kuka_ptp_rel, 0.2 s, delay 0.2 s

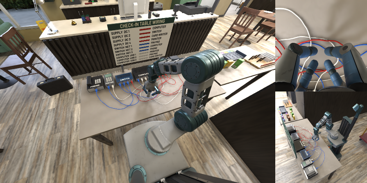R joints 78 -90 14 121 -1 45 -39, 409 -92 75, -1 0 -100, 62 79 0, 30, tips 0 -25 158, 24 0 157, 0 24 157, -24 0 157. Torso joints 577. Base. Head -17 54. Camera 10 141 719, 56 -17 -81, -30 -95 0

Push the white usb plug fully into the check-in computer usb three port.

PTP_REL {A1 -3.19, A2 7.58, A3 5.49, A4 -8.20, A5 0.18, A6 2.86, A7 -3.15}
GRIP(32.2)
